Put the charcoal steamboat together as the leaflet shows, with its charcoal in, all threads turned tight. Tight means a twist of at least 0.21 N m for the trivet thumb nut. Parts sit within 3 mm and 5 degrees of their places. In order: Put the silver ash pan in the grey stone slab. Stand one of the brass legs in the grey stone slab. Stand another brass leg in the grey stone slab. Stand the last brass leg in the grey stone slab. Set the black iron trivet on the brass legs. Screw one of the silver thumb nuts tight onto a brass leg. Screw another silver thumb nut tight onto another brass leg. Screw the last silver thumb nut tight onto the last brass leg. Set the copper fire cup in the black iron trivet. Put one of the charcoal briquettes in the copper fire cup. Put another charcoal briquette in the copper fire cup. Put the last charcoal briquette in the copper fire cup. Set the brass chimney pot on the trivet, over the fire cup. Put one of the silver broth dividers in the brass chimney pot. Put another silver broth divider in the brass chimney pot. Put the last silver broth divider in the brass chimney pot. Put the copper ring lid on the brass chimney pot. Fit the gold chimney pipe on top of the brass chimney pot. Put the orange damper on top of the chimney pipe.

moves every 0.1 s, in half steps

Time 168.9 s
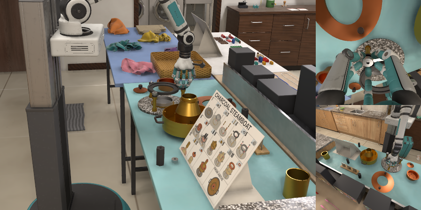C523 R537681746500600500403500475034t500475647i524493647m515520647r485520646l476492646e483535720

hold
Ri499500500m499499500
R497500499t500504500i496501500m497496500r502497500l503501500
R497502497t500505500i495501500m497495500r503496500l504502500
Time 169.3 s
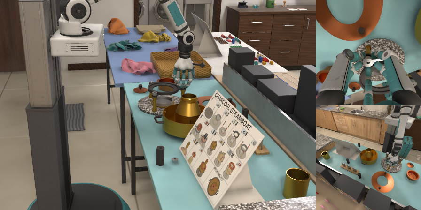C523 R537681746500600500403500475033t500476647i523493647m514520647r486520646l477492647e483535720

Rt500505500i495502500m497495500l505502500
Rt500505500i494502500m496495500r503496500l505502500
R499498498500528500500t500500499i494502500m496495500r501498500l505501500
R499498498500570500500t500501499i498500499m499498499r501499499l501500499
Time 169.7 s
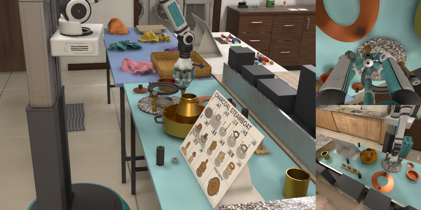C523 R537681746500600500401500489024t500480647i518494648m511515648r488517647l480494648e483536720

R497500499500598500500t500504498i494502496m496495496r503495497l506501497
R499500498500608500500t500508497i490504494m493492494r506491495l511502494
R499498498500608500500t500510496i487505493m491490493r507488494l514503493
R499498498500608500500t500508496r507489493
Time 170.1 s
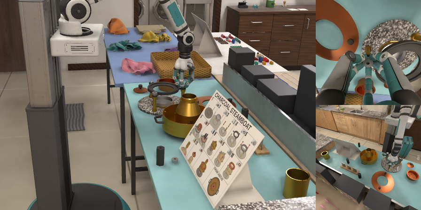C523 R537682746500600500421500562022t500482646i517494647m511514647r488517647l481495647e483536720

R499498498500608500500i488505493r507488493
R499498498500608500500l513502493
R499498498500608500500
R499498498500610500500
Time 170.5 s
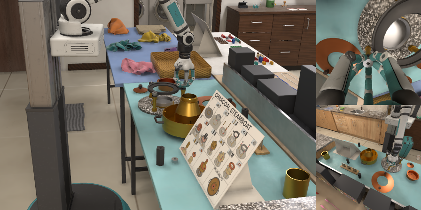C523 R537682746500600500489500599022t500482646i517494647m511514647r489517646l481495646e483536720

R501498497500610500500
R500498496499608498500
R500498496499608498500
R498498496500608500500i488506493m491490493l513501494
